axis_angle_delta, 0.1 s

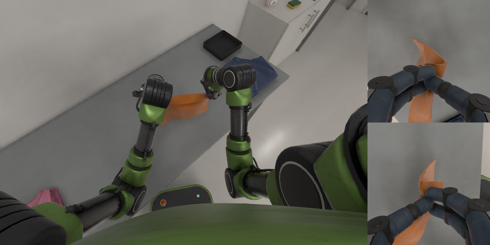R 510 -197 279, 21 1 -98, -84 -51 -18, 0, tips 0 -4 141, 12 6 144, -12 6 144. L 508 16 280, 21 1 -98, 98 6 21, 0, tips 0 3 140, 12 -1 142, -12 -7 145. Base. Camera 94 -12 883, 44 -8 -90, -18 -98 0

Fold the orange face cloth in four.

right position: 0.3 0.0 -2.5; rotation: -0.24 0.97 0.00 1.2; thumb: 0.0 1.7 -1.0; index: 0.0 -1.5 -0.8; middle: 0.0 -1.5 -0.8
left position: 0.3 0.0 -2.5; rotation: -0.26 0.97 0.02 1.2; thumb: 0.0 -1.5 -0.9; index: 0.0 1.1 -0.6; middle: 0.0 1.7 -0.8
base: 0.0 0.0 0.0
